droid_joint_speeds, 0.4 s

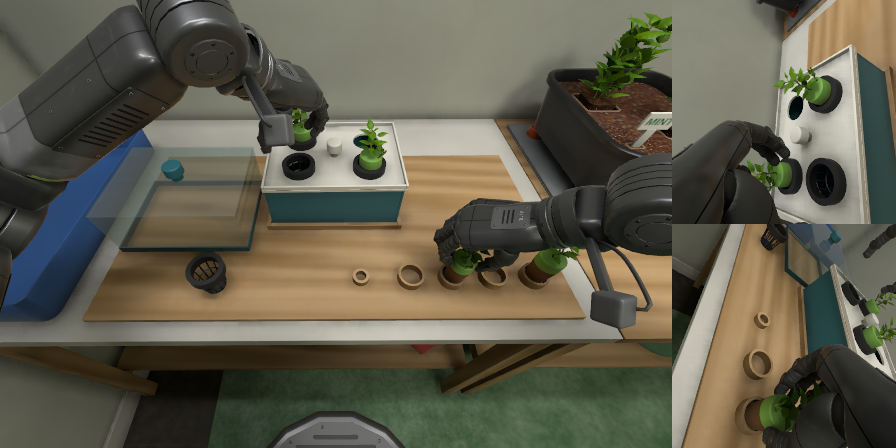R joints 99 76 -87 134 88 -54 -12, 399 -201 855, 16 -6 -99, 39 92 0, 30, tips 15 23 124, 21 69 125, 4 68 125, -13 63 122, -28 66 109. L joints 95 30 -61 107 61 -87 9, 554 68 972, 30 24 -92, -61 79 0, 67, tips 15 -5 125, 24 -88 125, 7 -88 126, -10 -40 61, -21 -39 55. Torso joints 169. Base. Head 0 41. Camera 168 -2 1246, 61 0 -79, 0 -100 0

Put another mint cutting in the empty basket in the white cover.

[0.21, -0.08, 0.21, -0.06, 0.29, -0.26, 0.05, 0.87, 0.001, 0.002, -0.001, 0.000, -0.006, 0.001, 0.000, -0.008, -0.001, 0.000, -0.005, 0.000, 0.000, -0.005, 0.000, -0.14, 0.51, 0.37, 0.50, 0.52, -0.13, 0.25, 0.23, 0.000, 0.000, 0.000, 0.000, 0.000, 0.000, 0.000, 0.000, 0.000, 0.000, -0.001, 0.004, -0.001, 0.001, 0.003, 0.000, 0.000, 0.000, 0.000, 0.00, 0.00]
